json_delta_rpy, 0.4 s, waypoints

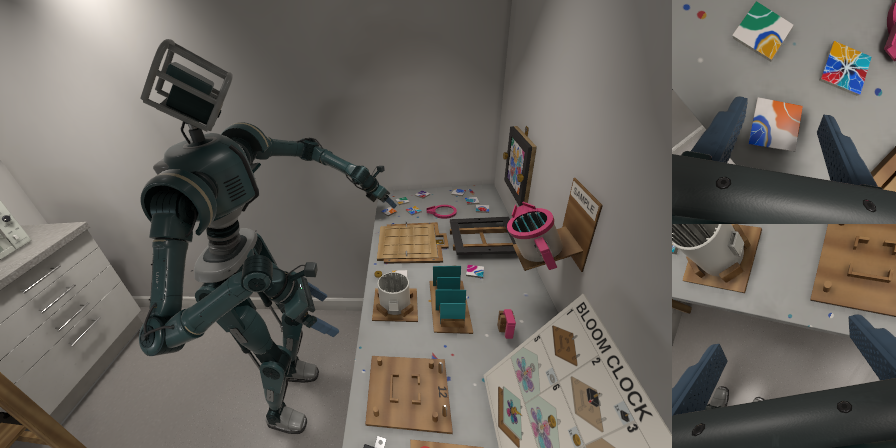R 432 -342 161, 53 24 -82, 42 -91 0, 110. L 539 386 52, 45 36 -82, 63 -78 0, 64. Base. Camera 651 -876 751, -24 82 -52, 97 18 -16

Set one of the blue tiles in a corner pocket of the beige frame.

{"right": {"position": {"x": -0.2, "y": 0.0, "z": 0.2}}, "left": {"position": {"x": -0.6, "y": 2.4, "z": -12.2}, "rotation": {"roll": 0.0, "pitch": 0.0, "yaw": 1.0}}}
